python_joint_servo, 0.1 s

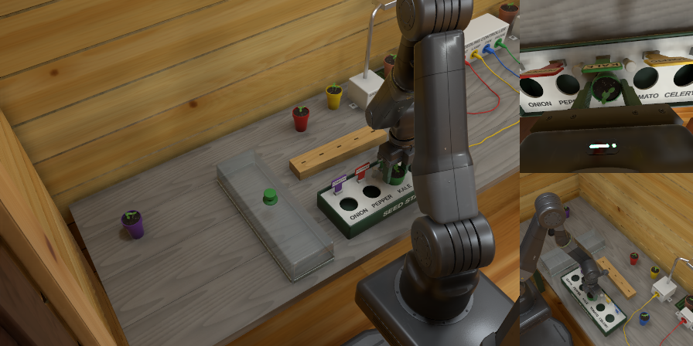R joints 19 40 112 0 28 -19, 382 -178 69, 0 0 -100, 1 -100 0, 52. Torso joints 470. Base. Camera -254 555 1077, 61 -31 -73, -51 -86 -6
arm.servo_j([0.325, 0.692, 1.959, -0.005, 0.490, -0.335])
arm.gripper.move(0.052)
torso.move(0.470)
base.move(0.000, 0.000, 0.000)

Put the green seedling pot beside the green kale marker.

arm.servo_j([0.325, 0.692, 1.959, -0.005, 0.491, -0.335])
arm.gripper.move(0.065)
